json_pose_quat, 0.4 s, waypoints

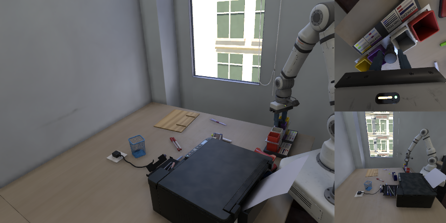R 446 -25 127, 0 0 -100, -13 99 0, 37. Base. Camera -523 786 785, 88 -19 -43, -26 -96 -9
{"arm": {"position": [0.446, -0.025, 0.127], "rotation": [0.001, -0.066, 0.998, 0.000], "gripper": 0.037}, "base": [0.000, 0.000, 0.000]}

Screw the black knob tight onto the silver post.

{"arm": {"position": [0.446, -0.025, 0.126], "rotation": [0.001, -0.209, 0.978, 0.000], "gripper": 0.044}}
